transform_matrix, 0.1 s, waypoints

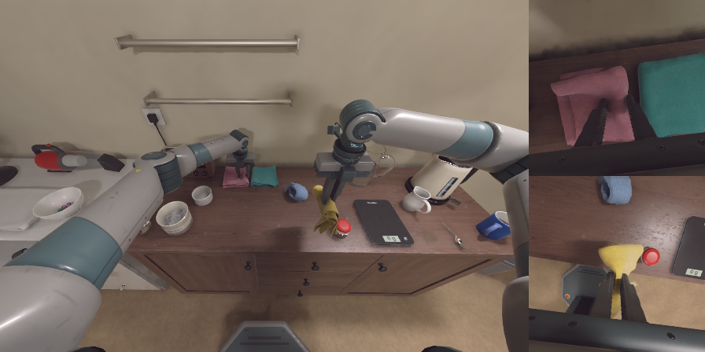R 478 -199 357, 0 0 -100, 1 -100 0, 13. L 820 110 133, 21 1 -98, 1 -100 -1, 36. Base. Head 0 44. Camera 138 -1 790, 72 0 -70, 0 -100 0
right matrix: 1.000 0.008 -0.003 0.478 0.008 -1.000 0.002 -0.199 -0.003 -0.002 -1.000 0.357; gripper: 0.013
left matrix: 0.978 0.011 0.208 0.820 0.009 -1.000 0.013 0.110 0.208 -0.010 -0.978 0.133; gripper: 0.036
base: 0.000 0.000 0.000
head: -0.001 0.768

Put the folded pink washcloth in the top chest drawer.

right matrix: 1.000 0.009 -0.004 0.478 0.009 -1.000 0.003 -0.198 -0.003 -0.003 -1.000 0.357; gripper: 0.010
left matrix: 0.978 0.010 0.206 0.819 0.010 -1.000 0.001 0.110 0.206 0.001 -0.978 0.132; gripper: 0.034
head: 0.004 0.771
